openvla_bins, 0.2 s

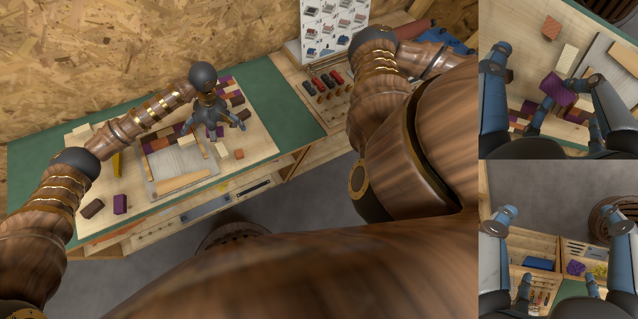R 679 32 654, 0 42 91, -100 -9 4, 195, tips 0 -110 179, 109 0 179, 0 109 179, -109 0 179. L -101 -119 847, 0 41 91, 8 91 -40, 31, tips 0 26 177, 118 0 176, 0 -25 176, -124 0 173. Base. Camera 837, 0 -42 -91

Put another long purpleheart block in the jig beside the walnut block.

128 128 128 128 128 128 255 128 128 128 128 128 128 128 128 128 128 128 128 91 142 122 127 120 111 21 128 128 128 127 128 129 128 128 128 129 128 128 128 128 128
